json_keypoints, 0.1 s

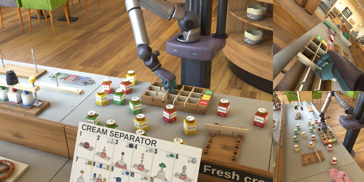R 382 40 54, 2 6 -100, -13 99 5, 0, tips 15 39 124, 23 54 125, 6 53 125, -10 43 56, -22 42 51. Base. Camera 1737 701 881, -74 -47 -48, -51 86 -5
{"arm": {"points": [379.2, 33.5, 173.8, 382.9, 30.4, 53.5, 380.2, 50.2, 54.6], "thumb": [15.0, 38.8, 124.3], "index": [23.5, 53.6, 124.9], "middle": [5.9, 53.3, 125.3], "ring": [-10.3, 42.6, 56.1], "little": [-22.1, 42.0, 50.9]}, "base": [0.0, 0.0, 0.000]}

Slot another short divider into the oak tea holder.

{"arm": {"points": [379.0, 33.5, 165.2, 382.8, 30.4, 44.9, 380.2, 50.2, 46.0], "thumb": [17.6, 58.0, 116.7], "index": [21.3, 44.8, 121.2], "middle": [5.2, 43.4, 119.9], "ring": [-10.7, 42.1, 55.9], "little": [-21.7, 42.0, 50.7]}}
